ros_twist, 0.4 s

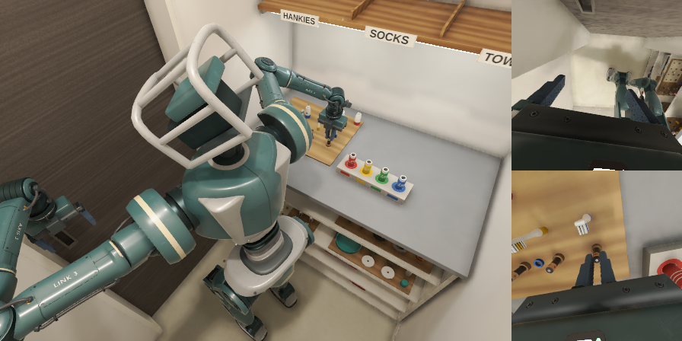R 109 -578 61, 0 0 -100, -99 -11 -1, 13. L 311 402 251, 0 0 -100, 0 -100 0, 110. Base. Camera -375 241 943, 51 -40 -76, -69 -72 -9

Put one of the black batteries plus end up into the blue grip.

right_twist: {linear: {x: -0.004, y: 0.000, z: 0.039}, angular: {x: 0.00, y: 0.00, z: 0.00}}
right_gripper: {position: 0.008}
left_twist: {linear: {x: 0.000, y: 0.000, z: 0.000}, angular: {x: 0.00, y: 0.00, z: 0.00}}
left_gripper: {position: 0.110}
cmd_vel: {linear: {x: 0.000, y: 0.000}, angular: {z: 0.000}}
